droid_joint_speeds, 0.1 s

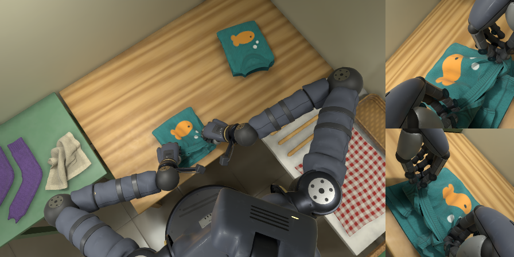R joints 86 50 -122 136 27 -52 77, 358 -105 846, -9 2 -100, 82 56 -6, 0, tips 15 52 119, 18 62 126, 3 57 124, -13 54 122, -28 56 109. L joints 62 36 -98 134 23 -82 87, 357 38 846, -7 -5 -100, -95 30 5, 0, tips 18 -49 120, 28 -58 126, 5 -55 125, -12 -51 122, -28 -53 109. Torso joints 693. Base. Camera 152 71 1990, 24 -11 -96, -42 -91 0

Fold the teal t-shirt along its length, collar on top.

[0.07, -0.08, 0.01, -0.21, 0.18, 0.25, -0.21, 1.00, 0.000, 0.000, 0.000, 0.000, 0.000, 0.000, 0.000, 0.000, 0.000, 0.000, 0.000, 0.000, 0.000, 0.000, 0.000, 0.03, 0.06, 0.06, -0.08, 0.07, 0.09, -0.06, 1.00, 0.000, 0.000, 0.000, 0.000, 0.000, 0.000, 0.000, 0.000, 0.000, 0.000, 0.000, 0.000, 0.000, 0.000, 0.000, 0.000, -0.041, 0.000, -0.09]
